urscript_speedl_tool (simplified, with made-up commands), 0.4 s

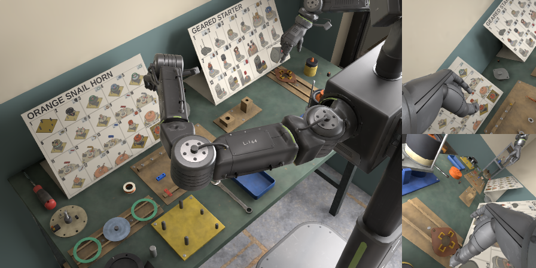R 326 1045 1339, -5 100 5, -75 0 -67, 61, tips 13 -11 103, 13 89 104, 5 37 63, -8 33 55, -18 33 50. L -122 890 961, 0 100 0, 44 0 -90, 14, tips 13 -21 104, 13 -58 106, 5 -37 62, -8 -34 55, -18 -33 49. Base. Camera 1164, -1 74 67, 100 1 0

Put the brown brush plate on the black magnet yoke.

right: speedl(in_tool([-0.007, 0.001, 0.005, 0.00, 0.00, 0.02]), a=5)
right: rq_move(63)
right: set_thumb([0.000, 0.000, 0.000])
right: set_index([0.000, 0.000, 0.000])
right: set_middle([0.000, 0.000, 0.000])
right: set_ring([0.000, 0.000, 0.000])
right: set_little([0.000, 0.000, 0.000])
left: speedl(in_tool([-0.002, -0.007, 0.004, -0.01, 0.00, 0.00]), a=5)
left: rq_move(210)
left: set_thumb([0.000, 0.000, 0.000])
left: set_index([0.000, 0.000, 0.000])
left: set_middle([0.000, 0.000, 0.000])
left: set_ring([0.000, 0.000, 0.000])
left: set_little([0.000, 0.000, 0.000])
set_base([-0.001, 0.000, 0.000])
